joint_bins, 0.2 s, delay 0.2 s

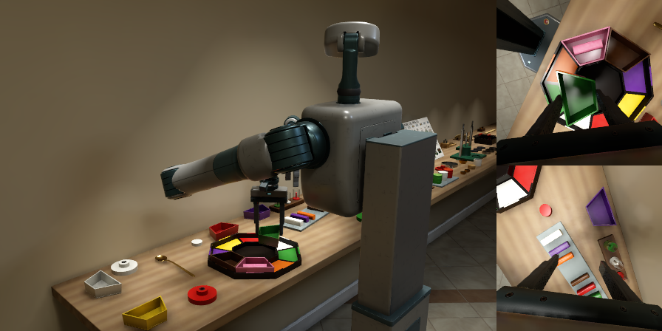R joints 55 54 -49 98 -109 103 -25, 597 -416 176, 0 0 -100, 86 -51 0, 94. L joints 69 12 -93 122 68 -95 58, 386 -35 113, 0 0 -100, 79 61 0, 76. Torso joints 858. Base. Camera -639 1086 764, 69 -68 -26, -71 -71 -1

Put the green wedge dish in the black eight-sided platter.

128 128 128 128 128 128 128 188 124 126 124 123 123 130 128 143 128 128 128 128
